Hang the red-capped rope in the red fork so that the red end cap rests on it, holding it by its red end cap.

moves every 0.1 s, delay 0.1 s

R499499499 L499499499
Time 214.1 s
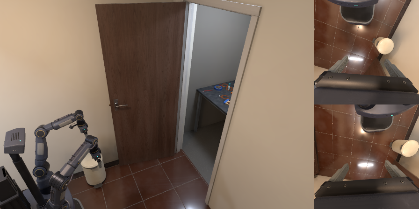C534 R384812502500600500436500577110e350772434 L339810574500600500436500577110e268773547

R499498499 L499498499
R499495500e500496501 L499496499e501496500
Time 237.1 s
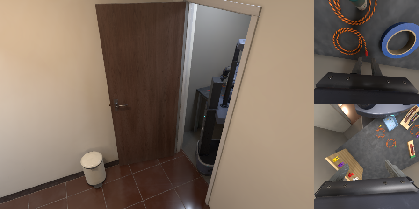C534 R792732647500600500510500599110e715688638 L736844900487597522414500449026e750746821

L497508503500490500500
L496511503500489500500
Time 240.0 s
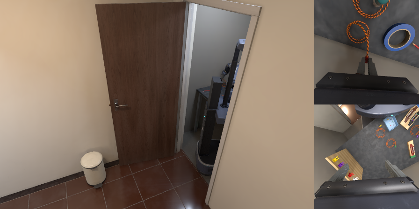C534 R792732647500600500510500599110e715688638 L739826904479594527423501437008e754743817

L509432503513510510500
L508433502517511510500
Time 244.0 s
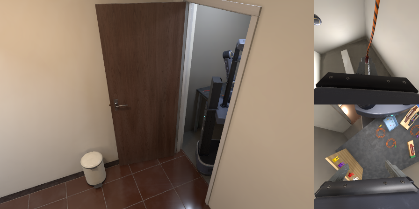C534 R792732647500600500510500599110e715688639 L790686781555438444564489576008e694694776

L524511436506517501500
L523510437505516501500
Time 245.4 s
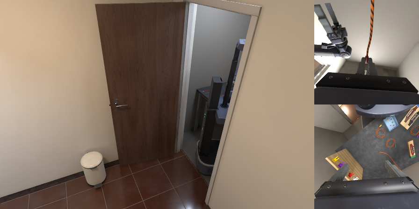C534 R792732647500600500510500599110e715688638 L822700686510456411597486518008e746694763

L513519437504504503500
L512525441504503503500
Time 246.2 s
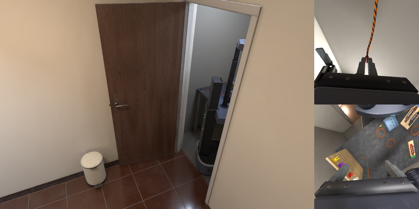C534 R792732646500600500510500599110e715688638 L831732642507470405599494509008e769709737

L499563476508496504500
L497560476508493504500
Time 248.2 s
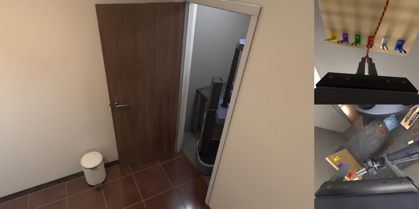C534 R792732646500600500510500599110e715688638 L828774621524488404597500524008e777725717

hold
hold
L500499495
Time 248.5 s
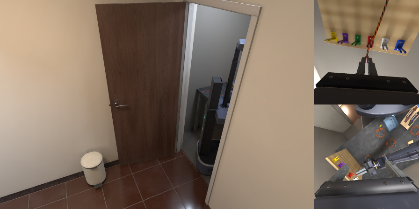C534 R792732646500600500510500599110e715688638 L829774621524488404597500524008e777725717

L502500488
L504500484
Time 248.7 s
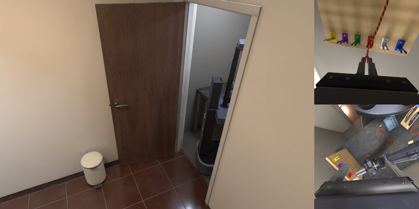C534 R792732646500600500510500599110e715688638 L829774620524488404597500524008e777725717

L506500484
L506500485
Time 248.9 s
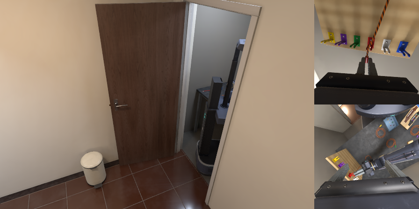C534 R792732646500600500510500599110e715688638 L830774616524488404597500524008e777727715

L505501487
L504502488e499509489
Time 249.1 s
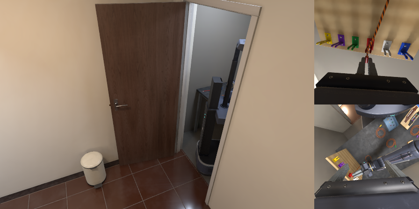C534 R792732646500600500510500599110e715688638 L832775613524488404597500524008e778729713

L503503491
L502504495
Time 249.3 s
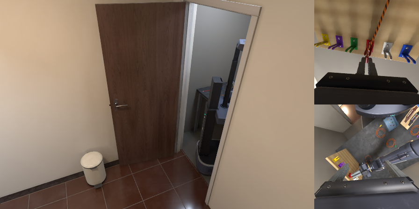C534 R792732646500600500510500599110e715688638 L833776610524488404597500524008e778731711

L501504499
L499502500
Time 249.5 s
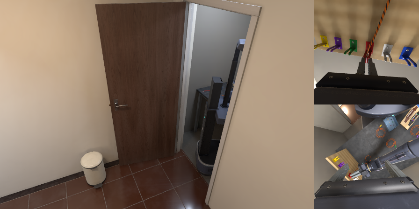C534 R792732646500600500510500599110e715688638 L833777609524488404597500524008e778733709

hold
hold
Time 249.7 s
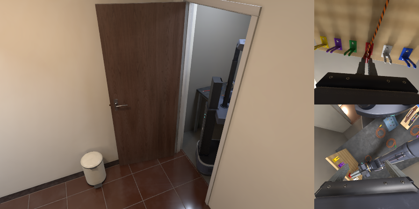C534 R792732646500600500510500599110e715688638 L833777609524488404597500524008e778733709

hold
L499499501500500500532
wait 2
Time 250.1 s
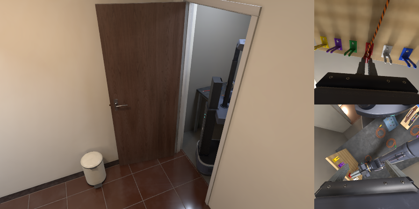C534 R792732646500600500510500599110e715688638 L833777609524488404597500524008e778733709

hold
hold
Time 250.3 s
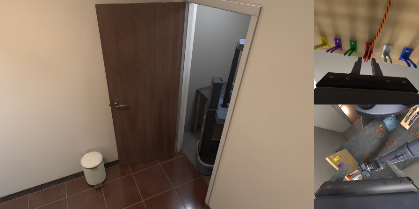C534 R792732646500600500510500599110e715688638 L833777609524488404597500524035e778733709

hold
L498499506
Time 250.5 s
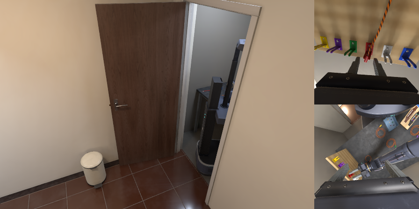C534 R792732646500600500510500599110e715688638 L833777609524488404597500524040e778733709

L496498514
L494497525
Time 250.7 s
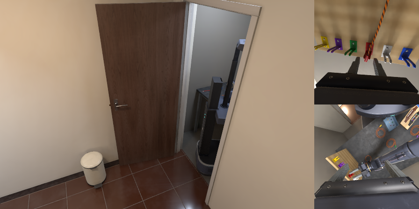C534 R792732646500600500510500599110e715688638 L833777610524488404597500524040e778733709

L491495535
L489495540
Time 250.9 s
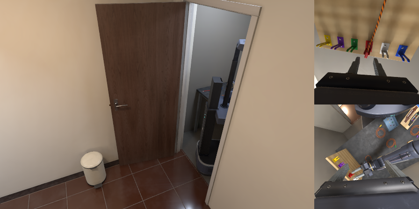C534 R792732646500600500510500599110e715688638 L832777616524488404597500525040e778730712

L489494542
L490495538
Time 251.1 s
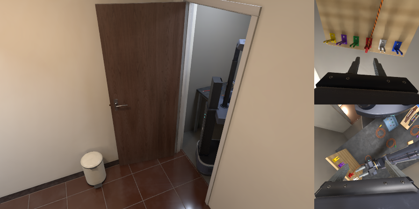C534 R792732646500600500510500599110e715688638 L829776624524488404597500525040e778726717

L492496532
L494497521
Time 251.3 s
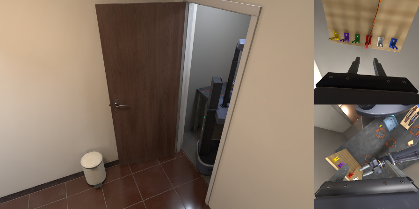C534 R792732646500600500510500599110e715688638 L828775632525488404597500525040e777722722

L497498509
hold
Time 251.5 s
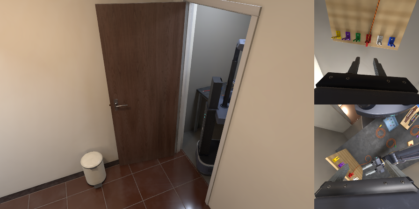C534 R792732647500600500510500599110e715688638 L827775636524488404597500525040e777720725

hold
hold
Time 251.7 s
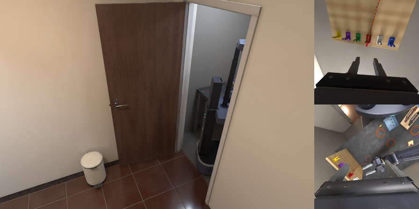C534 R792732646500600500510500599110e715688638 L827775635524488404597500524040e777720725

hold
hold
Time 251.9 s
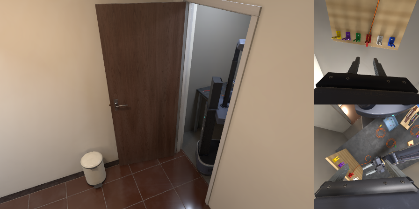C534 R792732646500600500510500599110e715688638 L827775635524488404597500524040e777720725

hold
L499499500
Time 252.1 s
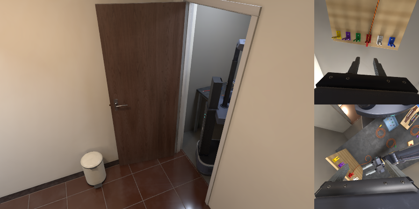C534 R792732646500600500510500599110e715688638 L827775635524488404597500524040e777720725

hold
hold
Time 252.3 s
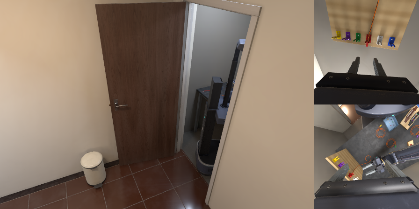C534 R792732646500600500510500599110e715688638 L827775635524488404597500524040e777720725

hold
hold
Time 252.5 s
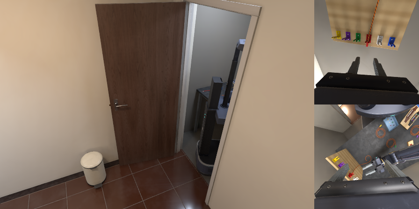C534 R792732646500600500510500599110e715688638 L827775635524488404597500524040e777720725

hold
hold
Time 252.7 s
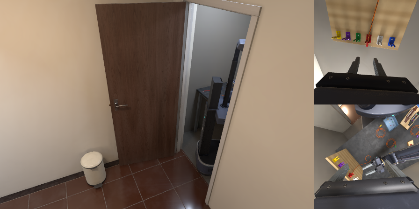C534 R792732646500600500510500599110e715688638 L827775635524488404597500524040e777720725

hold
hold
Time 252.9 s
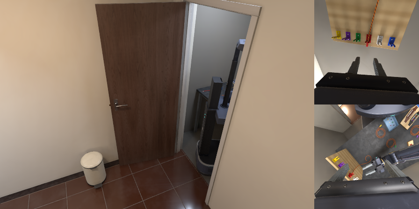C534 R792732646500600500510500599110e715688638 L827775635524488404597500524040e777720725

hold
hold
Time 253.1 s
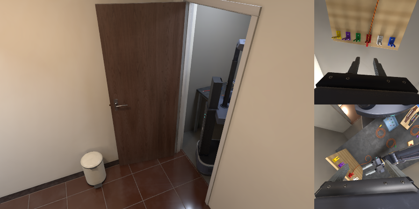C534 R792732646500600500510500599110e715688638 L827775635524488404597500524040e777720725

hold
hold
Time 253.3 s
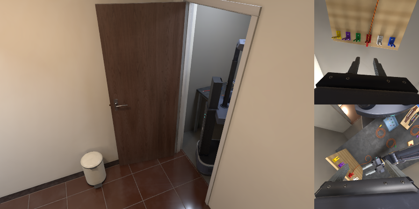C534 R792732646500600500510500599110e715688638 L827775635524488404597500524040e777720725

hold
hold
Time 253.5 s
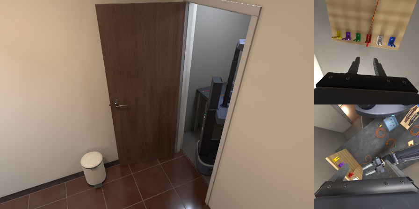C534 R792732646500600500510500599110e715688638 L827775635524488404597500524040e777720725

hold
hold
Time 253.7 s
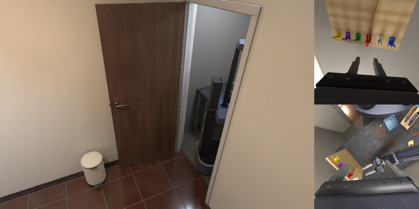C534 R792732646500600500510500599110e715688638 L827775635524488404597500524040e777720725

hold
hold
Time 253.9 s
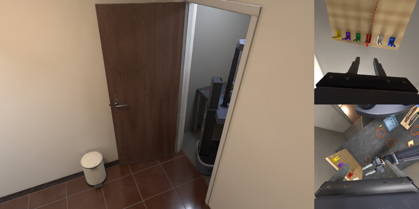C534 R792732646500600500510500599110e715688638 L827775635524488404597500524040e777720725

done
